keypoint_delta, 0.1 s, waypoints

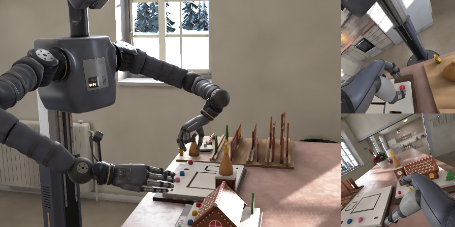R -54 456 1209, 57 44 69, 81 -20 -55, 96, tips 15 -12 123, 21 106 124, 4 106 125, -13 107 122, -28 104 102. L 70 493 1616, -3 100 0, 100 3 7, 36, tips 15 -21 124, 24 -72 125, 6 -72 125, -10 -40 66, -21 -39 59. Base. Camera 1480, 0 22 98, 100 2 0

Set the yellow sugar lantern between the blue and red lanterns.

R500499501500500501500500501i500500500r500500500 L503490527495499499504499501i500500500m500500500r500500500l501500500 B500500501
